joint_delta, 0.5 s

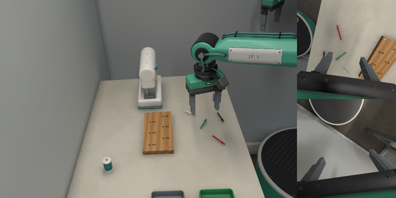R joints 1 -7 -44 110 -4 -115 43, 344 46 172, 0 0 -100, 0 100 0, 110. L joints -35 36 35 99 45 -86 -55, 235 646 113, -2 0 -100, 55 83 -1, 68. Torso joints 857. Camera -218 1263 700, 62 -53 -58, -69 -72 -8

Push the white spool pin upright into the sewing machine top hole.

L489594395503547567181480
